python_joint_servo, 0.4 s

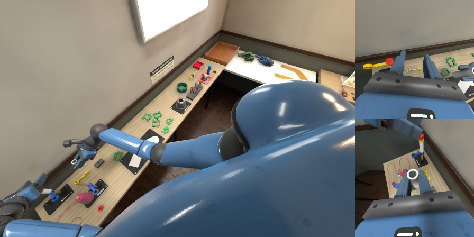R joints -38 34 68 47 -73 118, 497 304 265, -9 81 -58, 99 11 0, 23. L joints 45 3 119 36 -79 142, 505 460 289, 82 0 -57, 0 -100 -1, 47. Torso joints 831. Base. Camera 90 -39 895, 46 -31 -83, -56 -83 0
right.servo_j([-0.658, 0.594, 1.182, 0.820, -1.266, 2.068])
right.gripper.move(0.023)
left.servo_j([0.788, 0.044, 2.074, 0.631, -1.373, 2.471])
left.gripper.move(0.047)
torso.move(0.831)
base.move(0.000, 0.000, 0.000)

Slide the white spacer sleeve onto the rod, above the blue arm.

right.servo_j([-0.717, 0.561, 1.235, 0.794, -1.240, 2.126])
right.gripper.move(0.000)
